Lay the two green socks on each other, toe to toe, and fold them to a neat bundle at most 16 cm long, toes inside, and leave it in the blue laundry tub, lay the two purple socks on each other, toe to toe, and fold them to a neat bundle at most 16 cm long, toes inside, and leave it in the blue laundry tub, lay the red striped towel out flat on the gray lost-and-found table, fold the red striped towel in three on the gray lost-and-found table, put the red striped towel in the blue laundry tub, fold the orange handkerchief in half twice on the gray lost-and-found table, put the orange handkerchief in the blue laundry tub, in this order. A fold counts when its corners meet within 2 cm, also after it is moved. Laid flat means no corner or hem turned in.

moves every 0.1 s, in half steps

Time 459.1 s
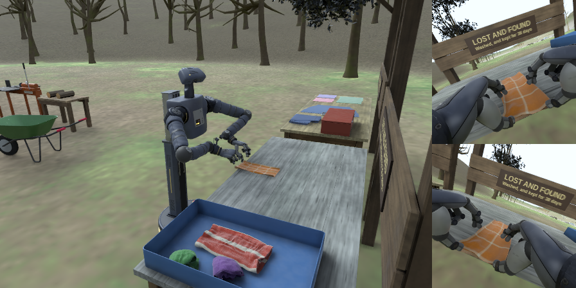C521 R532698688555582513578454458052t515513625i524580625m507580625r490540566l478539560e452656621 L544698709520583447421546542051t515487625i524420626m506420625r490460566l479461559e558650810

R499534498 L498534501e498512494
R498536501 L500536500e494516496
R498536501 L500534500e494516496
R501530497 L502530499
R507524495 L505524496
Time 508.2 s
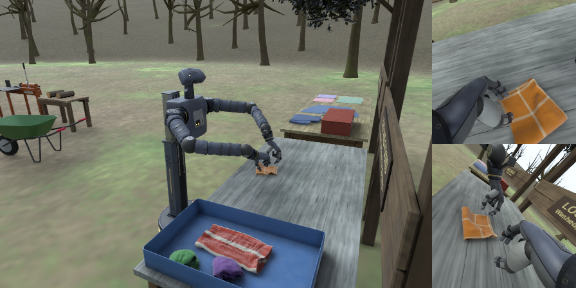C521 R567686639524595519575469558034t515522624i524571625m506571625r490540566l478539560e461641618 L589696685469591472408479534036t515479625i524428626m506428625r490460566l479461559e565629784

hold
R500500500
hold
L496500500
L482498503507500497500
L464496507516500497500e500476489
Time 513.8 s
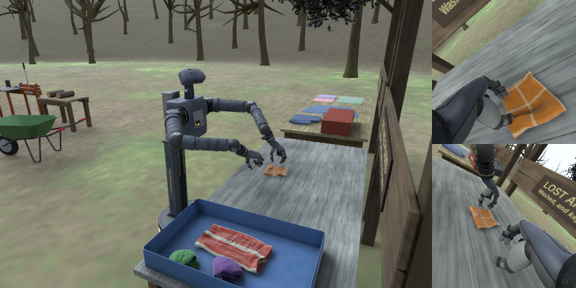C521 R552680629520597516593476529034t515522624i524571625m506571625r490540566l478539560e442631611 L597694677494600495408496538039t515480625i524426625m506426625r490460566l479461559e562624766

R450476469505534511500 L505516446508502492500
R449476472506534508500 L505518455506502493500
R450478480508534508500 L502524475503502492500
R452480490508534508500 L501526493
R453486503508532508500 L501528502498500496500
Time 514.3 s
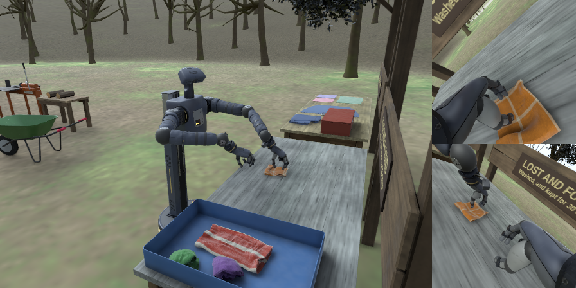C521 R538674622518597515598483497034t515522624i524571625m506571625r490540566l478539560e427623610 L598700667500600501408499539039t515480625i524426625m506426625r490460566l479461559e556629753

R455488511509532505500 L501528502497500497500
R455488511510534504500 L500524500498500496500
R455488511510534504500 L496518502
R456488510509534505500 L482510508
R461490510508530503500 L468504518498502501500e516486522
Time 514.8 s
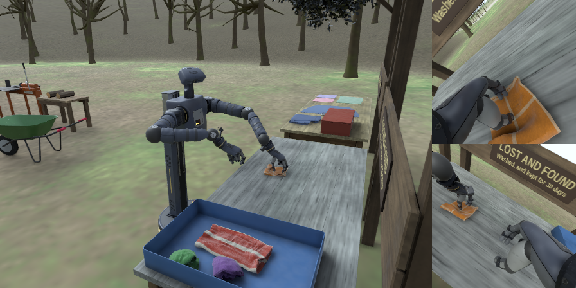C521 R525670625519597518593488465034t515522624i524571625m506571625r490540566l478539560e414622611 L597706668502600500408502539039t515480624i524426625m506425625r490460566l479461559e556632753

R472492510508522503500 L460504524
R481494506505514502500 L458504524500502500500
R492496501503508501500 L456504523t501502500
L455504521501502502500
L457504522501504502500t501503500
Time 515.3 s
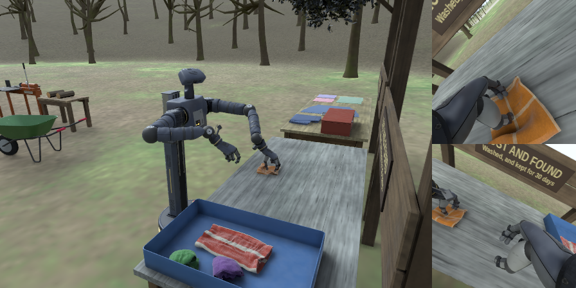C521 R520669626520596519588491453034t515522624i524571625m506571625r490540566l478539560e410623612 L585706674502600498409502541039t515479624i524426625m506425625r490460566l479461559e560628760

L463504520
L478504514t500503500
hold
hold
L498504501
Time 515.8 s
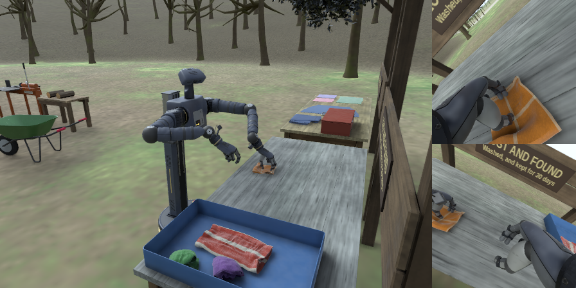C521 R521669626520596519588491453034t515522624i524571625m506571625r490540566l478539560e410623612 L580706676502600499409502542040t515481624i524426625m506425625r490460566l479461559e561628763

L494504502m500501500
L477504512500502500500e502492506
L458504524e505488513
L447504529502504499500
L443504531503504501500i500501500
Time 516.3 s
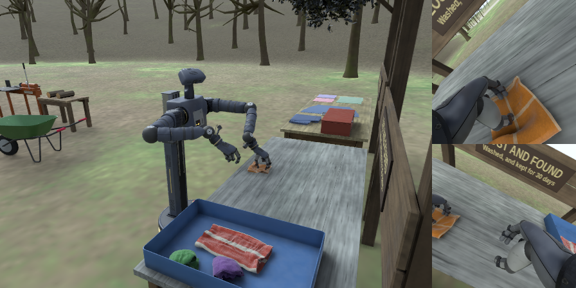C521 R521669626520596519588491453034t515522624i524571625m506571625r490540566l478539560e410622612 L571706681502600499411503545040t515481624i524426625m506426625r490460566l479461559e562626765

L443504531501504502500t500502501
L444504532501504502500
L442504531501504502500e503498512
L442506531500504500500e502496506
Re500500500 L445506530500504500500t499501500m500499500
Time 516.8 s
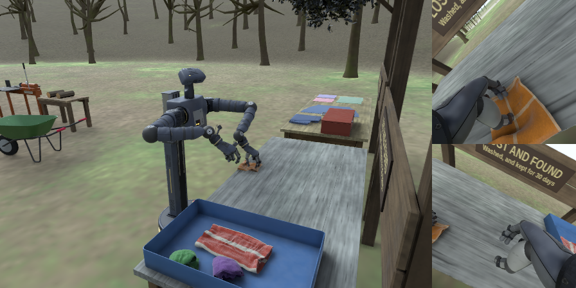C521 R520669626520596519588491453034t515522624i524571625m506571625r490540566l478539560e410622612 L556706688502600498412503548037t515479624i524426625m506426625r490460566l479461559e563625769

L451504527
L470498517503502501500i500499500
L490488507t500503500
L501470502500500500500t501502500
L500458500499500498500t501503500i500497500m500497500
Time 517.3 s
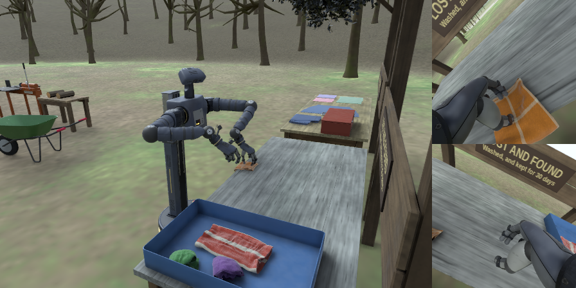C521 R521669626520596519588491453034t515522624i524571625m506571625r490540566l478539560e410622612 L551701691502600499413502549042t515482624i524425625m506425625r490460566l479461559e563623770

L489456505497500493500i500497500
L478460509492498486500
R498500501 L463470516489498479500
L451480519486498471500e490502465
L448490520482498468500e488512455
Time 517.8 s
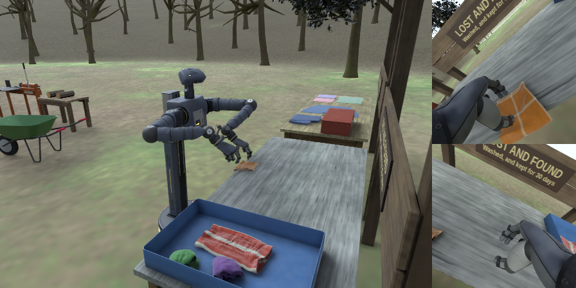C521 R520669626520596519588491453034t515522624i524571625m506571625r490540566l478539560e410622612 L542693695521597489415524546047t515484625i524423625m506422625r490460566l479461559e562620767

L452498520482500468500e482522447
Re502492499 L458508518485500469500
L466516517486500471500
L475514513489500479500e481544467
L484512509493500488500e487542484
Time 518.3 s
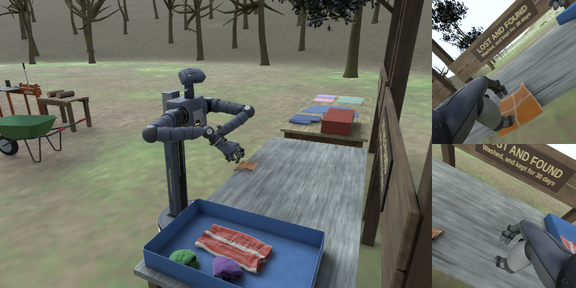C521 R520669626520596519588491453034t515522624i524571625m506571625r490540566l478539560e410622612 L534694698543587477423549541047t515484625i524423625m506422625r490460566l479461559e557629754

L493506503497500493500e495522493
hold
hold
hold
L502512499502500506500
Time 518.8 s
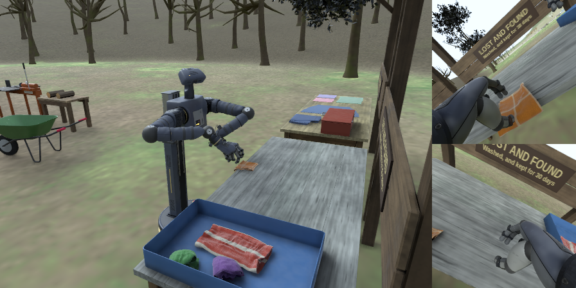C521 R520669626520596519588491453034t515522624i524571625m506571625r490540566l478539560e410622612 L533695698545586476425551541047t515484625i524423625m506422625r490460566l479461559e556631753

L504524500504500509500e509520522
L506532499505498513500e508536529
L508534499507498512500e508540534
L506530498e505536526
L502526499501502502500e501530517
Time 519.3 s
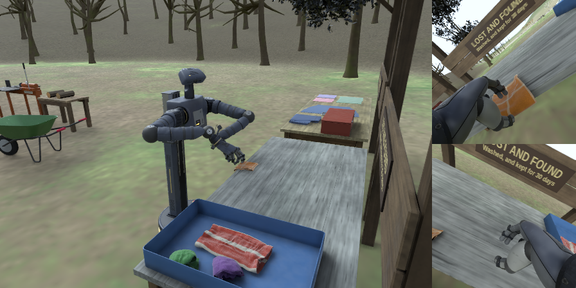C521 R521669626520596519588491453034t515522624i524571625m506571625r490540566l478539560e410622612 L534704698538590480420543543047t515484625i524423625m506422625r490460566l479461559e558640760

L500524500e499528513
L500522500e497530512
L498520501e496526510
L501518502e498520510
L509510496e501514513
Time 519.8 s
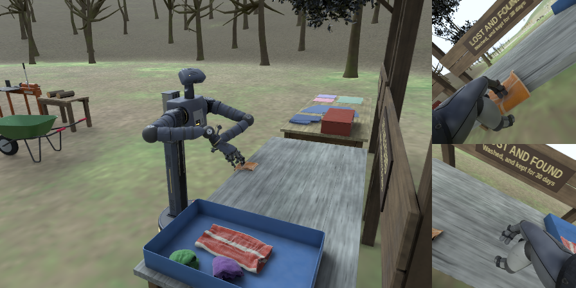C521 R520669626520596519588491453034t515522624i524571625m506571625r490540566l478539560e410622612 L534709698538590480420543543047t515484625i524423625m506422625r490460566l479461559e557647763

L516504491e503512516
L521502489e503510518
L522502491e503506518
L522502491
L519502490
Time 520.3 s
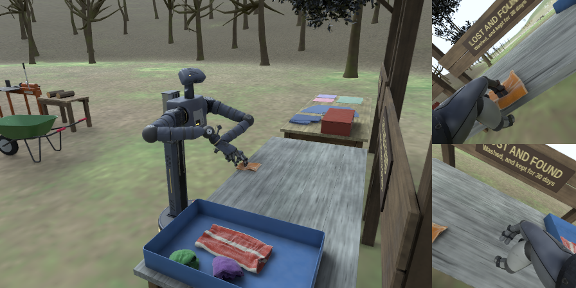C521 R520669626520596519588491453034t515522624i524571625m506571625r490540566l478539560e410622612 L540709695538590480421543543047t515484625i524423625m506422625r490460566l479461559e557649767

L512502493
Lm500499501
hold
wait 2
L500500500502500506500t500495500i500505500m500505500
L500498500505500511500
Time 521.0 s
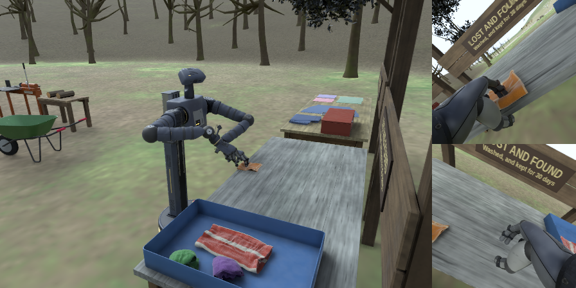C521 R520669626520596519588491453034t515522624i524571625m506571625r490540566l478539560e410622612 L541709695537591480420542543046t515484625i524423625m506422625r490460566l479461559e558648768

L500496500505500513500t500495500i500505500m500505500
L497498503507500510500t500495500i500505500m500505500
L495498504t500495500i500505500m500506500
L493500503t500496500i500506500
L493502503498500496500t500496500i500506500m500506500
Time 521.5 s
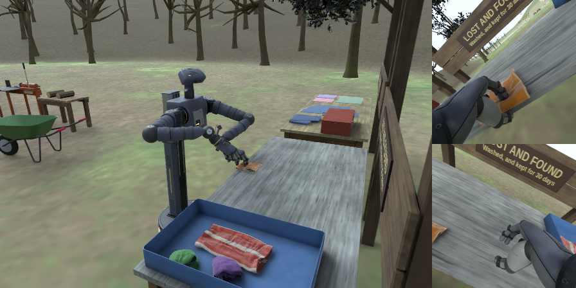C521 R520669626520596519588491453034t515522624i524571625m506571625r490540566l478539560e410622612 L540708695531593483418535544034t515477625i524429626m506426626r490460566l479461559e559647769

L492504506495500493500t500495500i500506500m500506500
L490504507493500490500t500495500i500507500m500506500e495508487
L490504507493500488500t500495499i500507499m500507499
L491504504495500489500t500495500i499508499m500507499
L491502504498500494500i499508499m500507499e491518499
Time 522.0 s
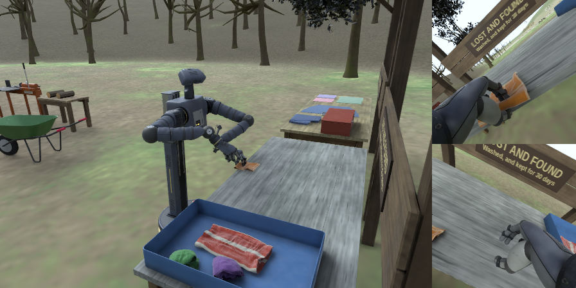C521 R520669626520596519588491453034t515522624i524571625m506571625r490540566l478539560e410622612 L539708696541589478422546542019t515469624i524437626m507434626r490460566l479461559e557649766

L491500504499500498500t500497500m500506499e493522509
L493500505t500496500i500507500m500506500e496518510
L495500504t500495500i500506500m500505500e498510505
L494500502i500508499m500506500
L494502502t500495500i499509499m499507500
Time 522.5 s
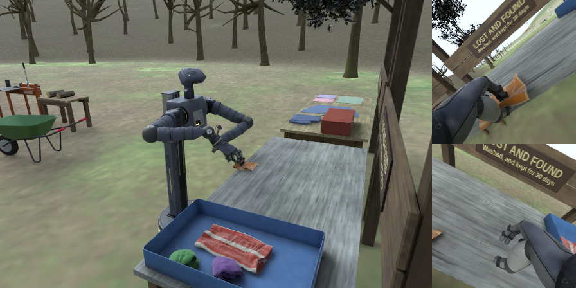C521 R520669626520596519588491453034t515522624i524571625m506571625r490540566l478539560e410622612 L537707697542588478422547541008t515465625i525442627m507440626r490460566l479461559e556653768

L494502502t500494500i499504499m499507499
L496502502t500492499i499503498m499503498
L498502501t500490499m500502498
L498502501t501487496i498511497m500507497r500500499
L501500502t502475489i496517494m499515494r500500497l500500498
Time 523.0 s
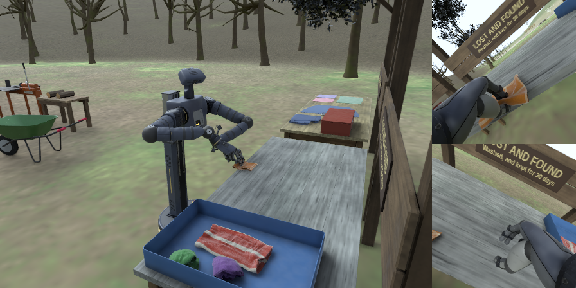C521 R520669626520596519588491453034t515522624i524571625m506571625r490540566l478539560e410622612 L536707697542588478422547541001t515460626i525445626m506442626r490460566l479461559e556653768

L501500502t505464479i493524490m498521489l501500497
L498500501t505460477i493524489m498521489r500500497
L498502501i493520490r500500497l501499497
Lr500500497
Lr500500497l500500498
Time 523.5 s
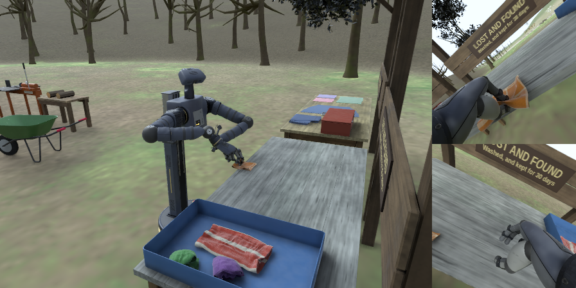C521 R520669626520596519588491453034t515522624i524571625m506571625r490540566l478539560e410622612 L536706697542588478422547541000t513461625i524451625m507447625r490460561l479460555e556653768

Li493520490r500500497l500500498
L500502500l500500498
L502496499r500499497l500499498
L506488498501500502500l500499498
L509476496502500504500
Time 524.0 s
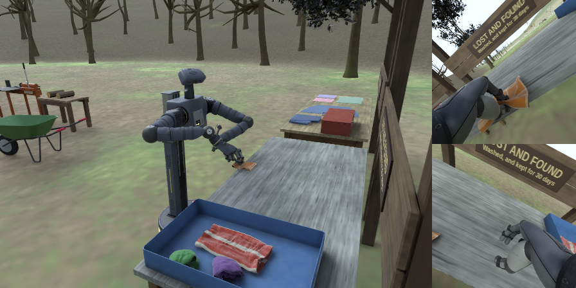C521 R520669626520596519588491453034t515522624i524571625m506571625r490540566l478539560e410622612 L537705697541588478422547542000t513460625i524451625m507447625r490460557l479459552e557652768

L514466492502500506500r499499499l500499499
L519458490503500507500e514466507
L525454487505500507500r500498499e517460508
L530452483505502507500e515460511
L533450481503502507500e515460515
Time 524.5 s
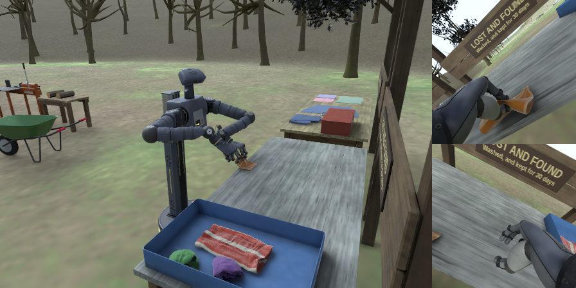C521 R520669626520596519588491453034t515522624i524571625m506571625r490540566l478539560e410622612 L543694694536591481420540544000t513460625i524451625m507447625r490458556l478458551e560643771

L539448479503504507500e515456520
L544448477502508506500e515454524
L548448475502512504500e514454529
L553446475502514504500e511454530
L554442473502516504500
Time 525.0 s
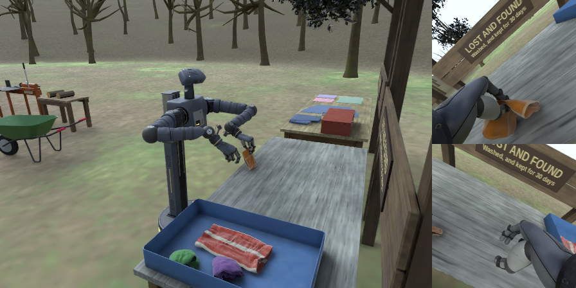C521 R520669626520596519588491453034t515522624i524571625m506571625r490540566l478539560e410622612 L555680687529594481422535551000t513460625i524451625m507447625r490458556l478458551e564631778

L554440473503518503500
L554440473503520503500
L554438473501520502500
L552440474501520502500e502462519
L548446475501518502500e500460515
